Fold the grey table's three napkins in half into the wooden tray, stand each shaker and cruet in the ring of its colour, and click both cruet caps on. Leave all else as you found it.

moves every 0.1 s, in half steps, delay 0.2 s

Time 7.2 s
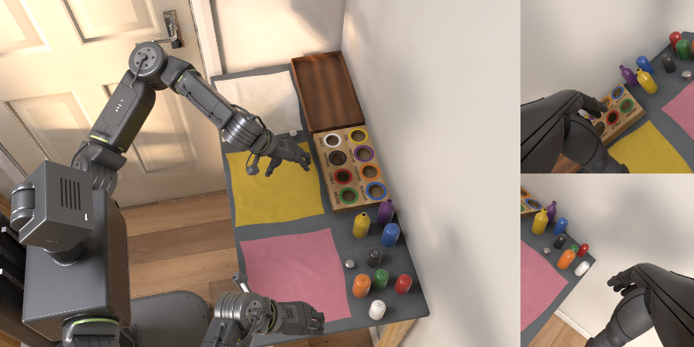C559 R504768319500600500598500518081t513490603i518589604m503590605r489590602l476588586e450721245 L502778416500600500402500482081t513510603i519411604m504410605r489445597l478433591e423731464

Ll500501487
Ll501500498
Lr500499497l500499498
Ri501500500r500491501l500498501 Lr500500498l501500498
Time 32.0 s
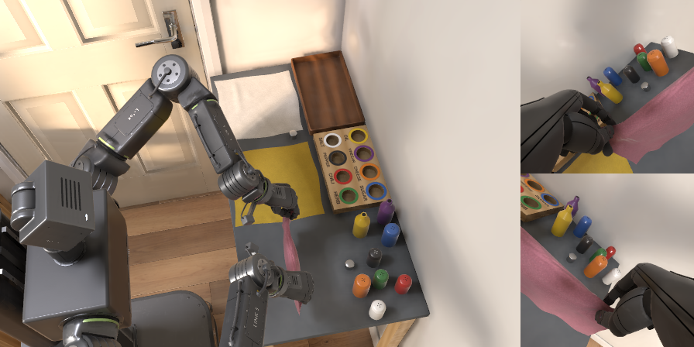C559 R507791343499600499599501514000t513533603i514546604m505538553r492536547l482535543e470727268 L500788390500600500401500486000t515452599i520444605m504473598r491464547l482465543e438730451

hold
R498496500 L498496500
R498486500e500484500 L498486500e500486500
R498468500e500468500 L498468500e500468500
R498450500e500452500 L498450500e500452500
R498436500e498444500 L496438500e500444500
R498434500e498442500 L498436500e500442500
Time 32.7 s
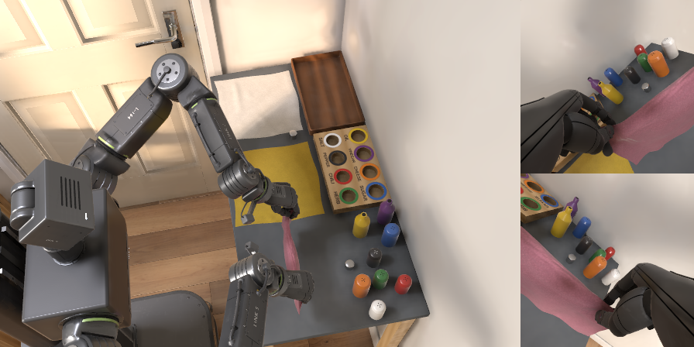C559 R507790343499600499599501514000t513533603i514546604m505538553r492536547l482535543e470725268 L500786390500600500401500486000t515452599i520444605m504473598r491464547l482465543e438728451

R498440500e500444500 L498440500e500444500
R498454500e504450502 L498454500e504450500
Re504468502 L498472500e504468500
hold
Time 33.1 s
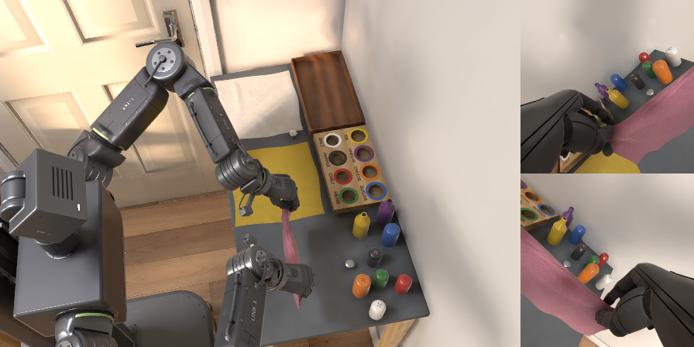C559 R507780343499600499599501515000t513533603i514546604m505538553r492536547l482535543e470716268 L500776390500600500401500486000t515452599i520444605m504473598r491464547l482465543e438718451

hold
hold
hold
hold
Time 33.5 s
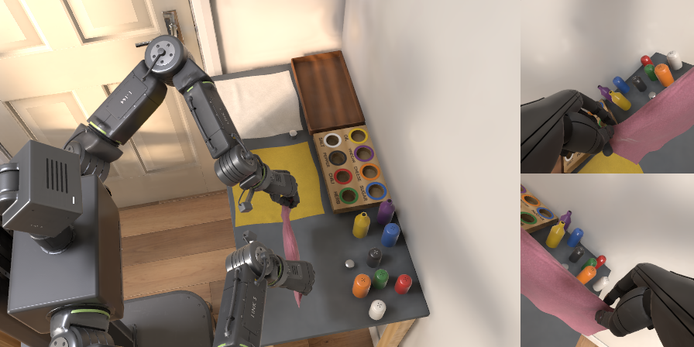C559 R507777344499600499599501514000t513533603i514546604m505538553r492536547l482535543e470712268 L500773390500600500401500486000t515452599i520444605m504473598r491464547l482465543e438714451

B500501501
B503509506
R498498500 B507523515
B511538524
B514548531
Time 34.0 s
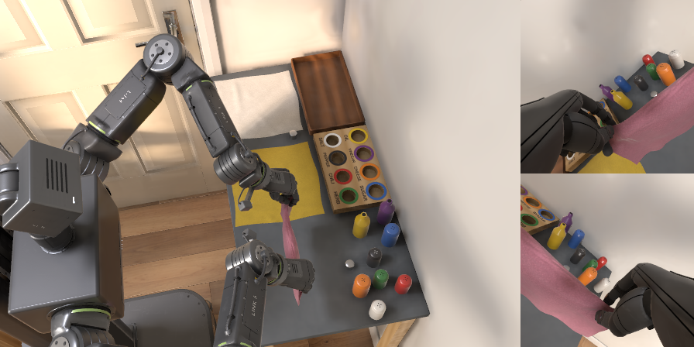C559 R507776346499600500599501516000t513533603i514546604m505538553r492536547l482535543e471712270 L500773393500600501401500485000t515452599i520444605m504473598r491464547l482465543e437714453

B515552534
B514549532
L497496490500500498500 B511539525
B507524515
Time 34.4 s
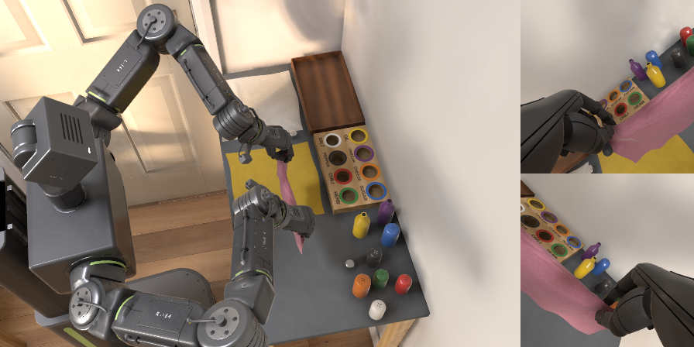C559 R508777381499600499597501524000t513533603i514546604m505538553r492536547l482535543e479712297 L497774427499600500403499476000t515452599i520444605m504473598r491464547l482465543e430715477

B504509508
B509499510
R501500492502498500500 L501498492 B520496521
B532496534
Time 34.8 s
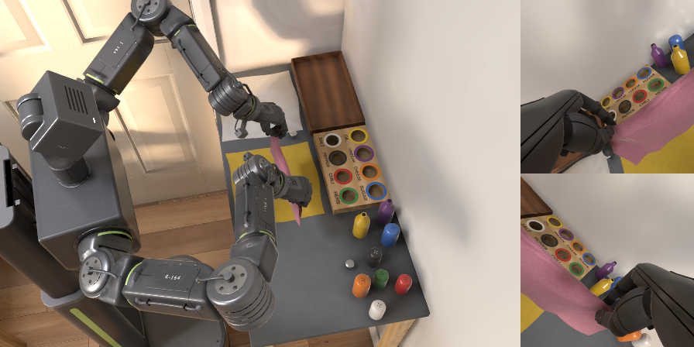C559 R508776394500600499596501528000t513533603i514546604m505538553r492536547l482535543e482712313 L494773440501600499404500471000t515452599i520444605m504473598r491464547l482465543e425714491

B541497544
B547497551
B550496554
B549496552
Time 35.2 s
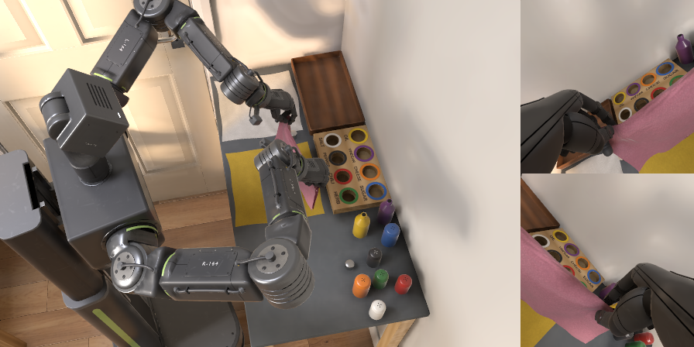C559 R520777410499600500592501539000t513533603i514546604m505538553r492536547l482535543e499712325 L502773454500600500408500462000t515452599i520444605m504473598r491464547l482465543e426715497

B544496547
B537497539
B527497529
B515499516
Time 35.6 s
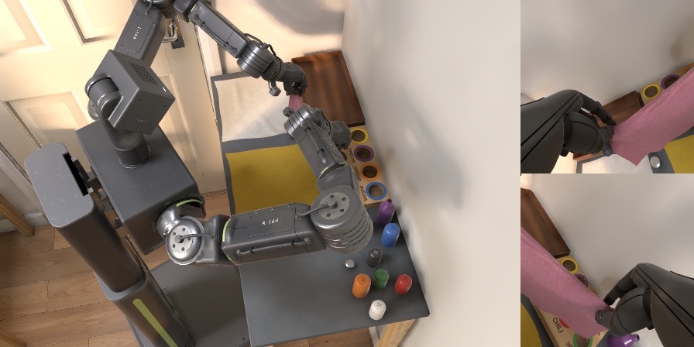C559 R533777435499600499585501552000t513533603i514546604m505538553r492536547l482535543e525712349 L508773476500600500414500449000t515452599i520444605m504473598r491464547l482465543e427714508

hold
hold
hold
hold
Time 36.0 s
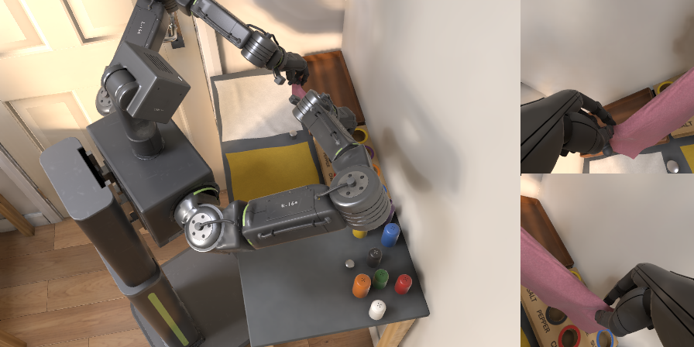C559 R535776443500600499583501556000t513533603i514546604m505538553r492536547l482535543e534712358 L509773483500600500416500445000t515452599i520444605m504473598r491464547l482465543e427714512

hold
hold
hold
hold
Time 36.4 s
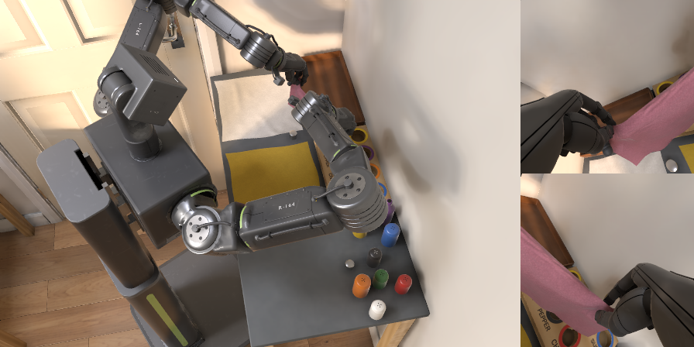C559 R535777443499600499583501556000t513533603i514546604m505538553r492536547l482535543e534712358 L509773483500600500416500445000t515452599i520444605m504473598r491464547l482465543e427715512

hold
hold
hold
hold
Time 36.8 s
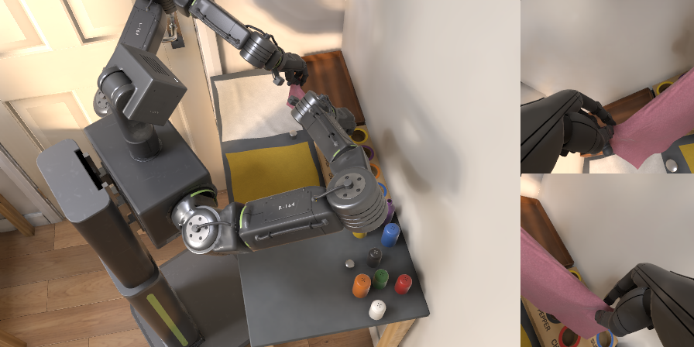C559 R535776443500600500583501556000t513533603i514546604m505538553r492536547l482535543e534712358 L509773482500600500416500445000t515452599i520444605m504473598r491464547l482465543e427714512

hold
hold
hold
hold
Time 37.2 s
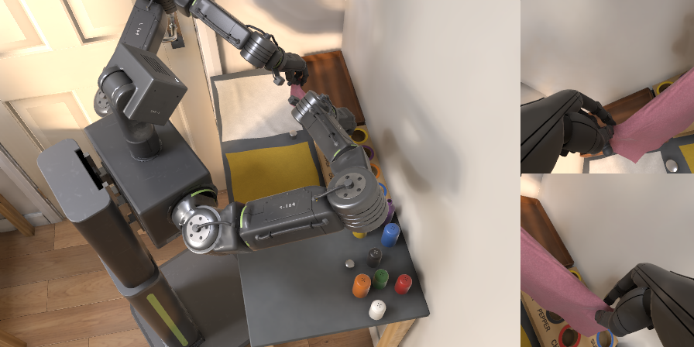C559 R535776443500600499583501556000t513533603i514546604m505538553r492536547l482535543e534712358 L509773482500600500416500445000t515452599i520444605m504473598r491464547l482465543e427714512

hold
hold
hold
hold
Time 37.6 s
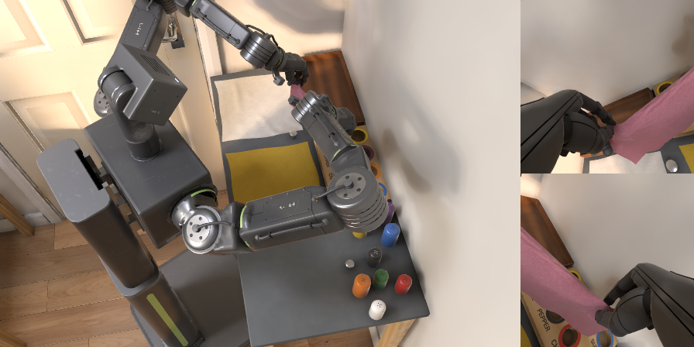C559 R535776443500600500583501556000t513533603i514546604m505538553r492536547l482535543e534712358 L509773483500600500416500445000t515452599i520444605m504473598r491464547l482465543e427714512

hold
hold
hold
hold
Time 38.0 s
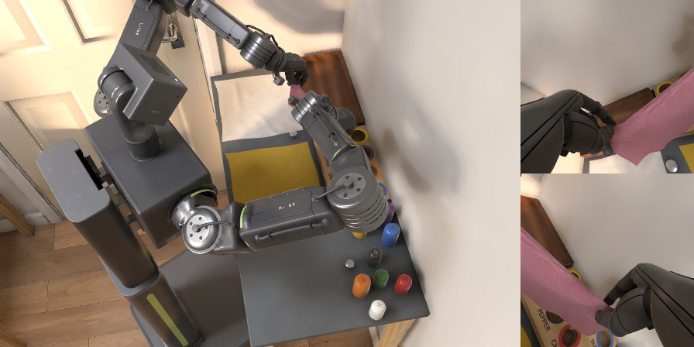C559 R535776443500600500583501556000t513533603i514546604m505538553r492536547l482535543e534712358 L509773482500600500416500445000t515452599i520444605m504473598r491464547l482465543e427714512

hold
R499500512500502498500 L501500516500502498500
R500504530502504496500 L507502535502504496500
R502508552503506492500 L515506561503508492500
R502512570503508488500 L522508582503512490500
R506516581503508486500 L526512596503514488500
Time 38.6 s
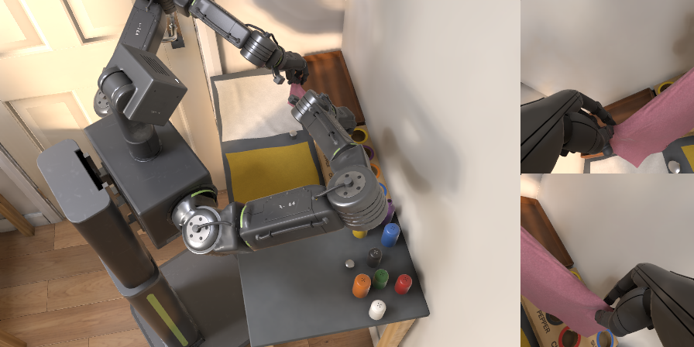C559 R535777444500600500584500555000t513533603i514546604m505538553r492536547l482535543e534712360 L510773484501600500416501446000t515452599i520444605m504473598r491464547l482465543e426715512

R509518585503508486500 L530516599503514486500e473532518
R511522583505508486500 L532516597505514486500e481530515
R514522581505510486500 L537518595505514486500e489530511
R516524579505510486500 L539518591505516486500e499530508
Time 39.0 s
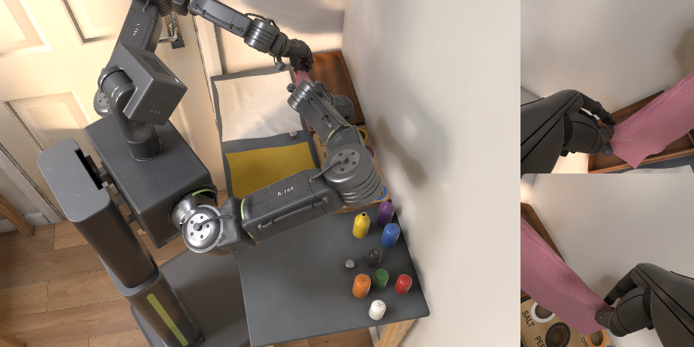C559 R537779457507600501586494551000t513533603i514546604m505538553r492536547l482535543e533713374 L514775498506600501413506452000t515452599i520444605m504473598r491464547l482465543e421720516

R518524580505510486500 L541522592505514486500e506534506
R520526578505510486500 L543522590505514486500e516532503
R520528576505510486500 L545524588505514486500e524532500
R522528576505510482500 L549524586507516483500e530534498
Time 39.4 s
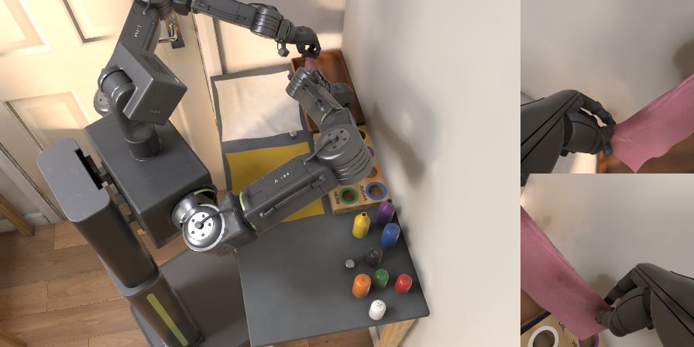C559 R539783470514599502588487546000t513533603i514546604m505538553r492536547l482535543e530717388 L521778514513599502410513460000t515452599i520444605m504473598r491464547l482465543e420725517

R526528576508510481500 L553524586508516481500
R528530576508510479500 L558526585510516477500
R530532575510510477500 L560532583510514477500
R533540565510510477500e461580563 L559538571510514477500
